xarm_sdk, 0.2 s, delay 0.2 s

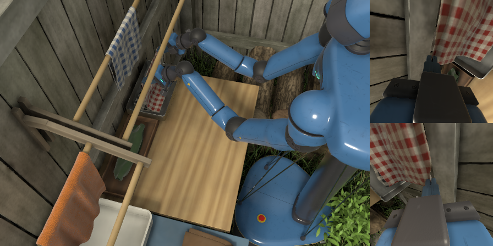R 786 -181 219, 82 11 -56, 56 8 83, 2. L 763 12 221, 82 11 -56, -55 -8 -83, 2. Base. Camera 152 812 1423, 25 -47 -85, -91 -41 -5
right.set_servo_cartesian([786.4, -181.3, 219.3, 124.3, 0.2, 97.8])
right.set_gripper_position(22)
left.set_servo_cartesian([762.9, 12.1, 221.0, -123.9, -0.2, -82.0])
left.set_gripper_position(17)
base.move(0.0, 0.0, 0.0)

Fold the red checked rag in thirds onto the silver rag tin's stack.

right.set_servo_cartesian([809.7, -180.5, 195.2, 122.8, 0.1, 97.8])
right.set_gripper_position(17)
left.set_servo_cartesian([784.5, 12.0, 196.4, -122.7, 0.0, -82.0])
left.set_gripper_position(0)
base.move(0.1, -0.1, 0.0)
